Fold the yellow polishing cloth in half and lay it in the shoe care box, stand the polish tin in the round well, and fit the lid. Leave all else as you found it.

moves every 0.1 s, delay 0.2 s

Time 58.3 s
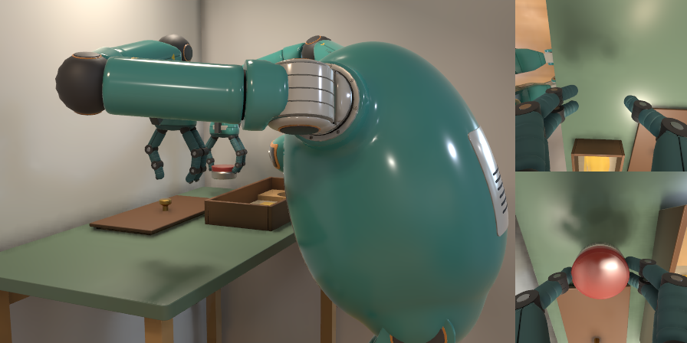C509 R479568723499600501590501455063t500458645i512537646m488538647e542491691 L460551574500600500410500544060t500539645i512462646m488462646e435505504

R550501480499500499500
R549499481
R549499480
R549500480499500499500
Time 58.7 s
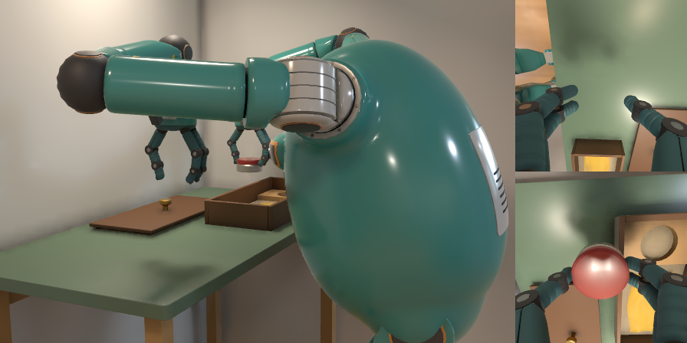C509 R499564715499600501590501455063t500458645i512537646m488538647e564487692 L460551575500600500410500544060t500539645i512462646m488462646e436505504

R547503481e549514489
R541508484
R527513489
R513515495
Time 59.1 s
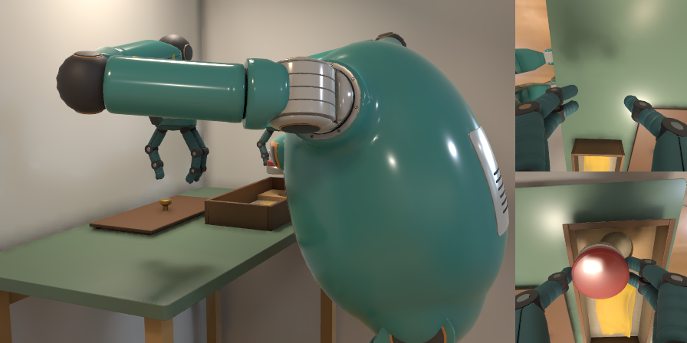C509 R520565707500600500589500455063t500458645i512537646m488538647e587490689 L460551574500600500410500544060t500539645i512462646m488462646e436505504

R504512498
hold
R499500500
hold
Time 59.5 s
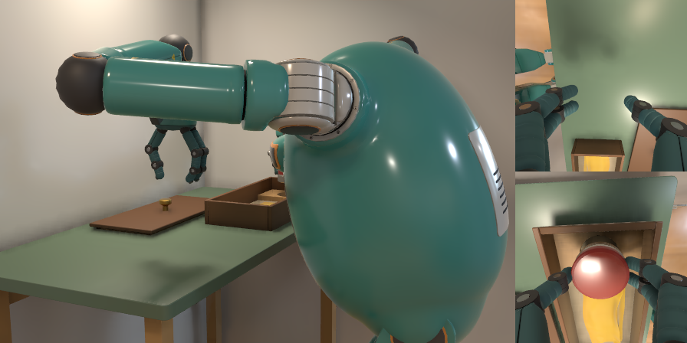C509 R525570705500600500590500455063t500458645i512537646m488538647e594492686 L460550574500600501410500544060t500539645i512462646m488462646e435505504

R500501501
R500509502
R501517502
R501519502
R501516501
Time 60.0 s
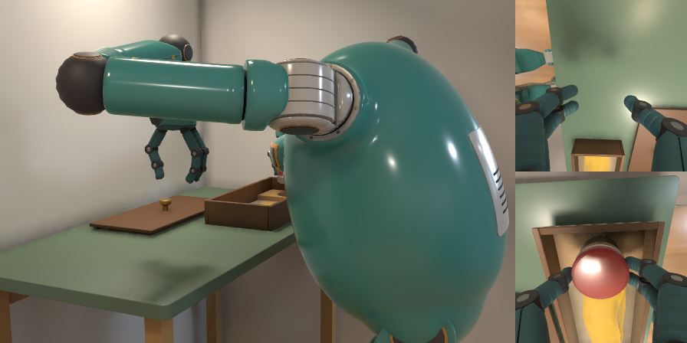C509 R525572705500600500590500455063t500458645i512537646m488538647e593492687 L460550574500600500410500544060t500539645i512462646m488462646e435505504

R500513501
R500511500
R500510500500500501500
R500510500
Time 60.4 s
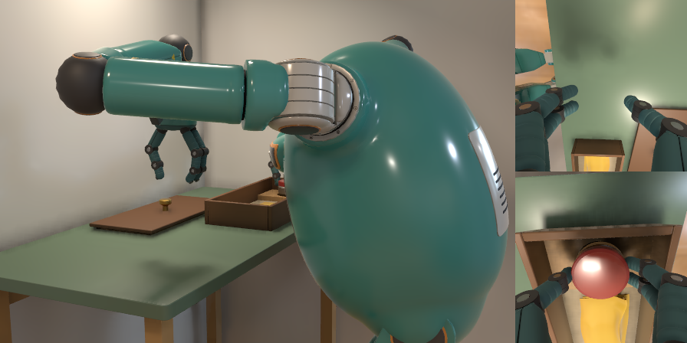C509 R525579706500600500590500455063t500458645i512537646m488538647e591492688 L460550574500600500410500544060t500539645i512462646m488462646e435505504

R500506500
hold
hold
Rt500518498i500486498m500485498
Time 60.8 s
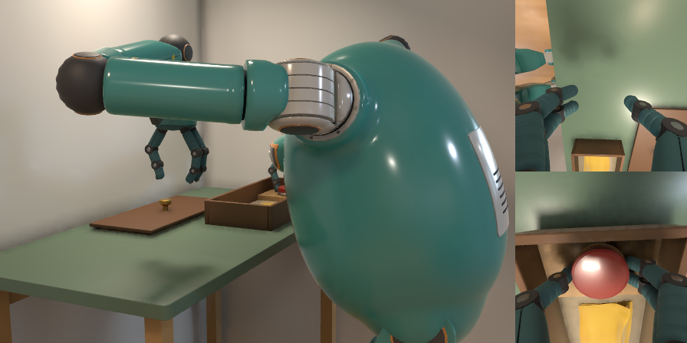C509 R525583706499600500590501456063t500458645i512537646m488538647e590492688 L460550574500600500410500544060t500539645i512462646m488462646e435505504

Rt500506500i500495500m500495500
Rt500499500i500501500m500501500
Rt500498500i500502500m500502500
Rt500497500i500503500m500503500
Rt500496500i500504500m500504500
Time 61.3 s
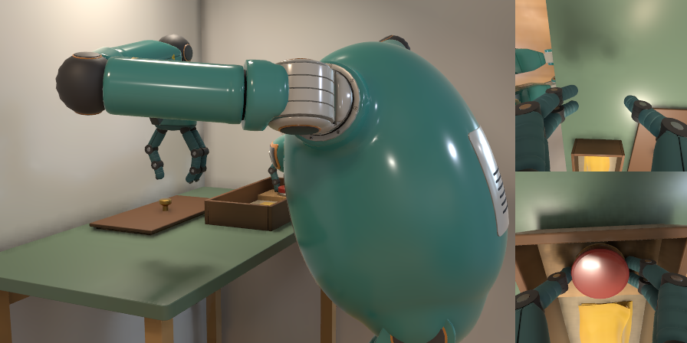C509 R525583706499600500590501455066t500456646i512539647m488540647e590492688 L460550574500600500410500544060t500539645i512462646m488462646e435505504

Rt500491500i500511500m500510500
R500497500t500495500m500508500
R500489500i500507500
R500480500
R500473500
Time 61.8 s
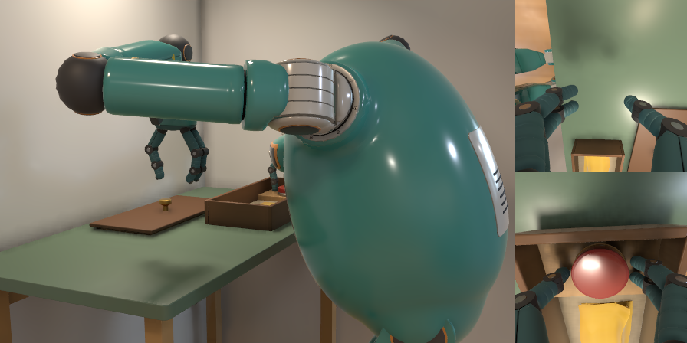C509 R525583706499600500590500455082t500449646i512547647m488548647e590492688 L460550574500600500410500544060t500539645i512462646m488462646e435505504

R497469498t500508500i500495500m500495500
R487467494t500514500i500489500m500489500
R476470489i500489500m500489500
R463482483i500488500m500488500
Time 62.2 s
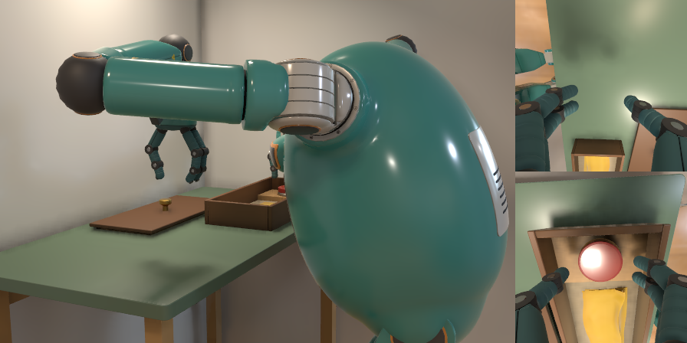C509 R525572706499600500590501455082t500450646i512549647m488549647e594492686 L460550574500600500410500544060t500539645i512462646m488462646e435505504

R455495479i500489500m500490500
R452501477t500504500i500495500m500495500
R452501477t500505500i500495500m500496500e451489507
R453501477500500500500t500505500e450487503
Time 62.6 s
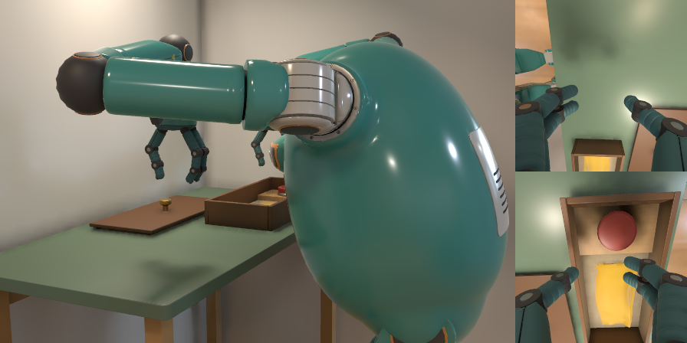C509 R510563699499600500590501456056t500462646i512536647m488535647e583489690 L460550574500600500410500544060t500539645i512462646m488462646e435505504

R453500478t500503499i500496499m500496499e451489500
R453502478t500501500i500499500m500498500
R452500477500500500500t500501500m500499500
R453501477
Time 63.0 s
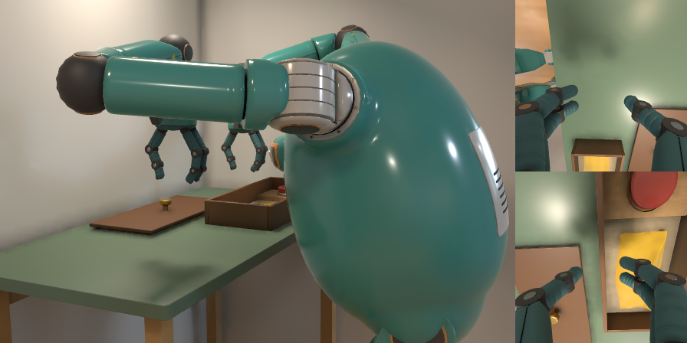C509 R490564689500600500590500455047t500467645i512531647m488532647e561485692 L460551574500600500410500544060t500539645i512462646m488462646e435505504

R453500477
R453500478
R453501478
R454502478
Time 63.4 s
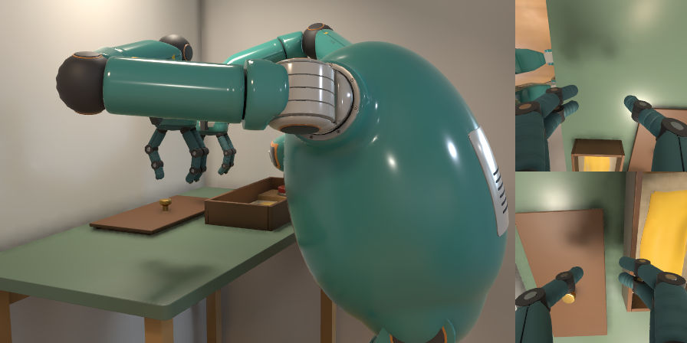C509 R469564679501600500590500455046t500468645i512531647m488531647e539484688 L460550574500600500410500544060t500539645i512462646m488462646e435505504

R457505479
R464514483e464508480
R473522488e471512484
R485523494
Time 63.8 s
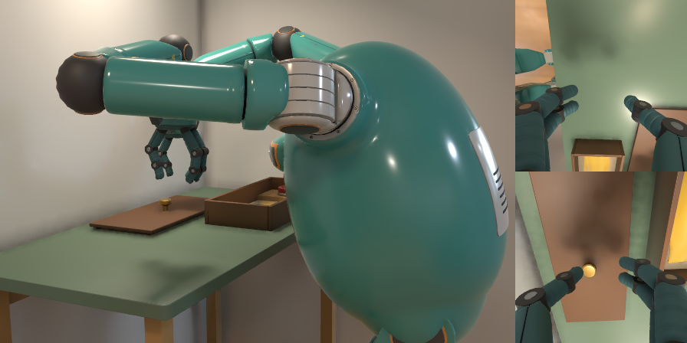C509 R449565670501600500590499455046t500468645i512531647m488531647e520487680 L460550574500600500410500544060t500539645i512462646m488462646e435505504

R495520498
R499510500
hold
hold
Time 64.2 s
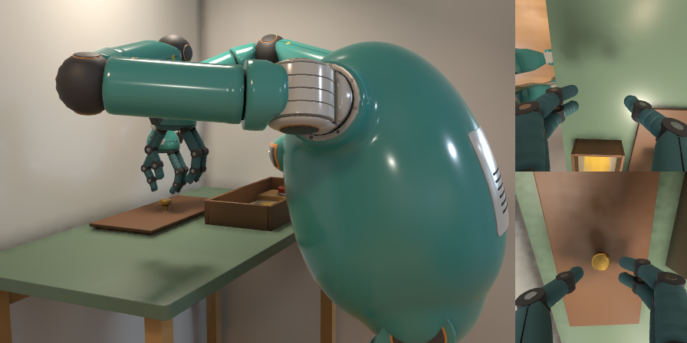C509 R441574666500600500590500455046t500468645i512531647m488531647e511492675 L460550574500600500410500544060t500539645i512462646m488462646e435505504

R501509501t500502500i500498500m500498500
R502518503t500503500
R502522502t500506499i500495499m500495499
R500519501t500501500i500499500m500499500
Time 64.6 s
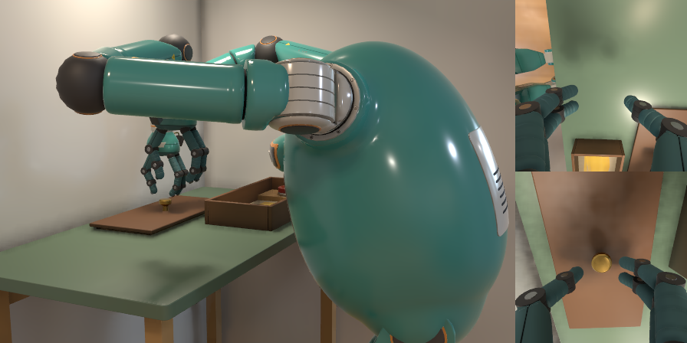C509 R441576666500600500590500455045t500468645i512531647m488530647e511493676 L460550574500600501410500544060t500539645i512462646m488462646e435505504

R500512500t500499500
hold
Rm500501500
hold
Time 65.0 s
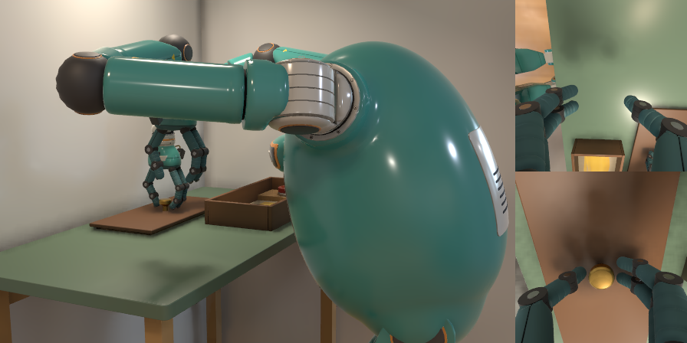C509 R442584667500600500590500455040t500471645i512528647m488528647e510497676 L460550574500600500410500544060t500539645i512462646m488462646e435505504

Rt500504500i500495500m500496500
Rm500495500
Rt500505500i500495500m500495500
Rt500504500i500495500m500495500
Rt500504500i500495500m500495500
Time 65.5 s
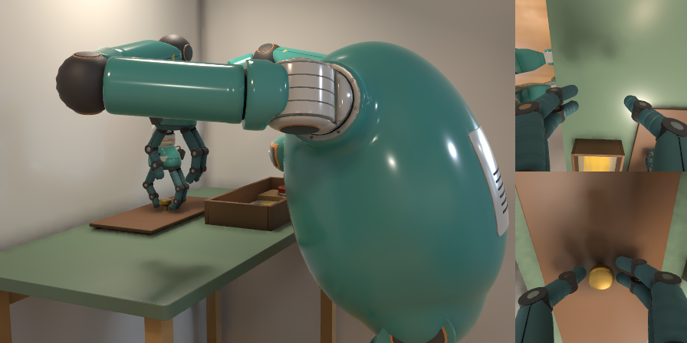C509 R442584667500600500590500455036t500473645i512526647m488526647e510497676 L460550574500600500410500544060t500539645i512462646m488462646e435505504

Rt500504500i500495500m500495500
Rt500504500i500495500m500495500
Rt500504500i500495500m500495500
Rt500499500i500495500m500495500
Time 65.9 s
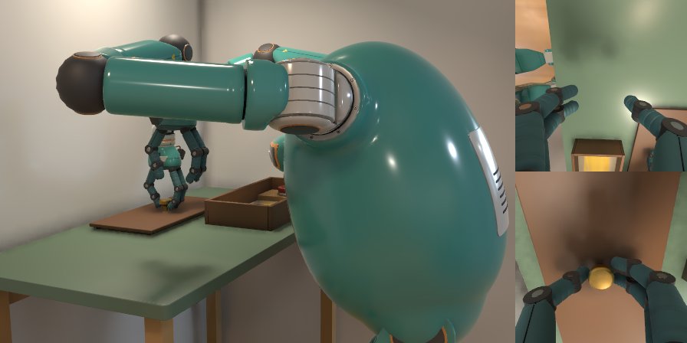C509 R442584667500600500590500455026t500477645i512520647m488520647e510497676 L460550574500600500410500544060t500539645i512462646m488462646e435505504

Ri500494500m500499500
Ri500494500
Ri500494500
Rt500504499i500497499m500496499
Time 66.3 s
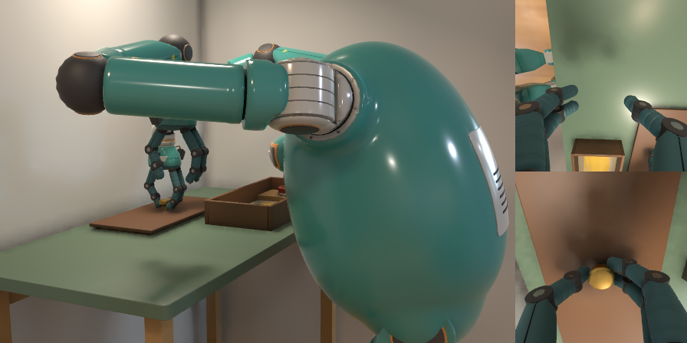C509 R442584667500600500590500455022t500477646i512515647m488517647e510497676 L460550574500600500410500544060t500539645i512462646m488462646e435505504

Rt500510497i500493497m500491497
R499499500t500511497i500493496
R500493500t500511496i500492496m500491497
R500484500t500512496i500491496m500490497
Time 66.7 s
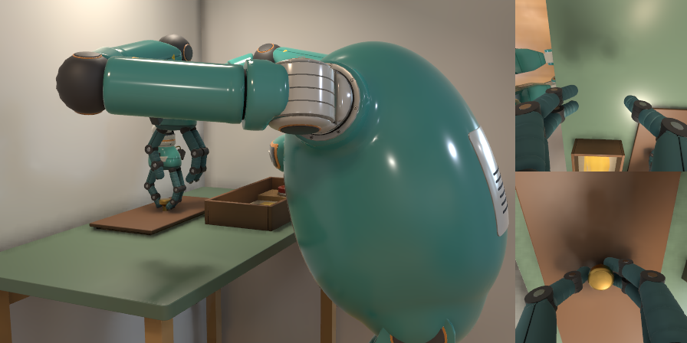C509 R442584667500600500590500455017t500479645i512511647m488515646e510497676 L460550574500600500410500544060t500539645i512462646m488462646e435505504

R500475500t500513495i500490496m500489496
R501468500t500513495i500491497m500487495
R505459500t500514494i500491496m500487494
R513456501t500513494m500487494
